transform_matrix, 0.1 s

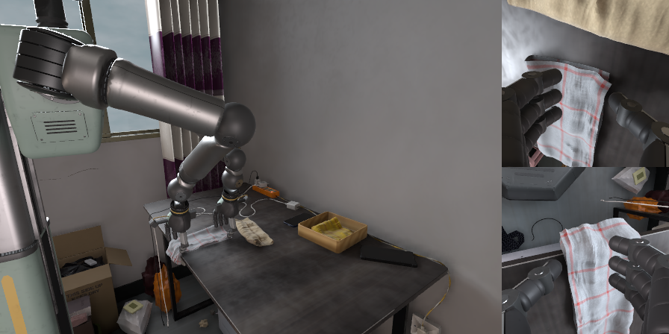R 304 46 775, -4 35 -94, -11 93 35, 49, tips 0 -35 145, 23 33 146, 0 33 147, -23 33 147. L 491 67 774, -5 34 -94, 10 -94 -34, 49, tips 0 34 145, 23 -33 147, 0 -33 146, -23 -33 146. Base. Camera 151 -872 1255, 43 87 -23, 89 -45 -4
right matrix: -0.993 -0.108 -0.036 0.304 -0.114 0.929 0.351 0.046 -0.005 0.353 -0.936 0.775; gripper: 0.049; thumb: 0.000 -0.035 0.145; index: 0.023 0.033 0.146; middle: 0.000 0.033 0.147; ring: -0.023 0.033 0.147
left matrix: 0.994 0.102 -0.045 0.491 0.112 -0.936 0.335 0.067 -0.008 -0.338 -0.941 0.774; gripper: 0.049; thumb: 0.000 0.034 0.145; index: 0.023 -0.033 0.147; middle: 0.000 -0.033 0.146; ring: -0.023 -0.033 0.146
base: 0.000 0.000 0.000

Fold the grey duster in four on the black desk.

right matrix: -0.994 -0.108 -0.036 0.305 -0.114 0.930 0.351 0.043 -0.005 0.353 -0.936 0.783; gripper: 0.050; middle: 0.000 0.033 0.146; ring: -0.023 0.033 0.146
left matrix: 0.994 0.102 -0.045 0.492 0.111 -0.935 0.336 0.064 -0.008 -0.339 -0.941 0.783; gripper: 0.050; thumb: 0.000 0.035 0.145
